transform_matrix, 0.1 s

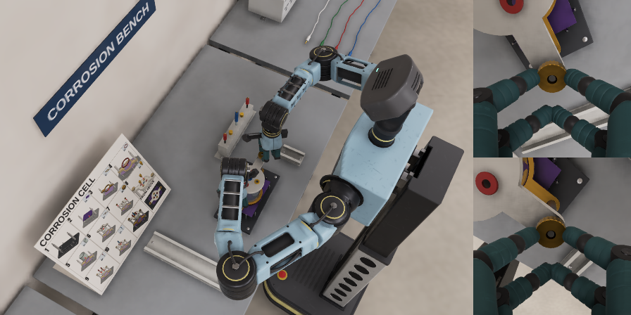R 349 20 1014, 0 0 -100, 68 -73 0, 19, tips 19 -18 130, 19 17 131, -19 4 126, -19 -5 126. L 352 239 1013, 1 0 -100, -93 38 -1, 18, tips 19 17 130, 19 -18 131, -19 -5 126, -19 5 126. Base. Camera 49 750 2329, 25 -43 -87, -84 -54 3
right matrix: 0.733 0.680 -0.005 0.349 0.680 -0.733 -0.001 0.020 -0.004 -0.003 -1.000 1.014; gripper: 0.019; thumb: 0.019 -0.018 0.130; index: 0.019 0.017 0.131; middle: -0.019 0.004 0.126; ring: -0.019 -0.005 0.126
left matrix: -0.378 -0.926 0.006 0.352 -0.926 0.378 0.000 0.239 -0.002 -0.005 -1.000 1.013; gripper: 0.018; thumb: 0.019 0.017 0.130; index: 0.019 -0.018 0.131; middle: -0.019 -0.005 0.126; ring: -0.019 0.005 0.126
base: 0.000 0.000 0.000

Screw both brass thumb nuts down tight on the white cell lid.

right matrix: 0.738 0.674 -0.005 0.349 0.674 -0.738 0.001 0.021 -0.003 -0.004 -1.000 1.014; gripper: 0.004; thumb: 0.020 0.013 0.114; index: 0.012 -0.029 0.091; middle: -0.019 -0.027 0.101; ring: -0.019 0.026 0.101
left matrix: -0.495 -0.869 0.000 0.355 -0.869 0.495 -0.009 0.237 0.008 -0.004 -1.000 1.015; gripper: 0.003; thumb: 0.018 -0.015 0.112; index: 0.018 0.029 0.093; middle: -0.019 0.027 0.099; ring: -0.019 -0.027 0.100
